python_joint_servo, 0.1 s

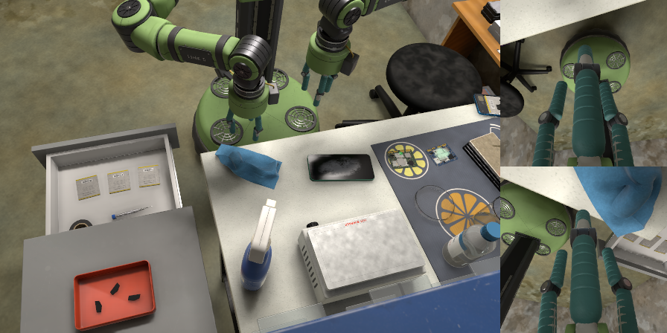R joints 78 43 -70 96 86 -103 -5, 490 -204 317, -5 3 -100, 83 -56 -6, 52. L joints 105 9 -95 84 104 -89 87, 464 -32 375, 1 0 -100, 21 -98 0, 47. Torso joints 560. Camera 1010 -369 1051, -48 17 -86, 25 97 5
right.servo_j([1.364, 0.756, -1.216, 1.672, 1.496, -1.806, -0.091])
right.gripper.move(0.052)
left.servo_j([1.829, 0.149, -1.656, 1.471, 1.819, -1.549, 1.519])
left.gripper.move(0.047)
torso.move(0.560)

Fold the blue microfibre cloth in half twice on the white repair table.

right.servo_j([1.356, 0.654, -1.254, 1.541, 1.444, -1.758, -0.107])
left.servo_j([1.841, 0.209, -1.646, 1.580, 1.830, -1.552, 1.569])
